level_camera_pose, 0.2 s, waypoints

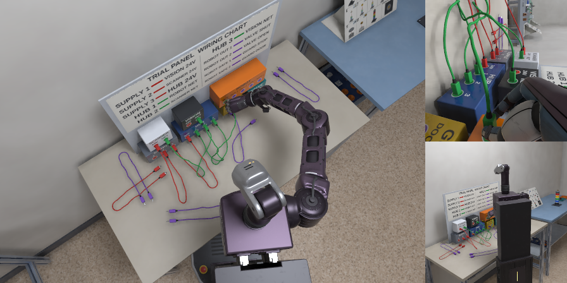R 64 1169 663, -45 70 55, -78 0 -63, 2, tips 14 30 104, 13 52 105, 5 38 53, -9 36 47, -18 35 43. Base. Camera 1322, -1 92 38, 100 1 0
R516792416455570555422500437002t500500500i500500500m500500500r500500500l500500500 B500500500

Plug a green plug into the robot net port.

R515792418455570555425504434000t501522490i504476489r501499500l501499501
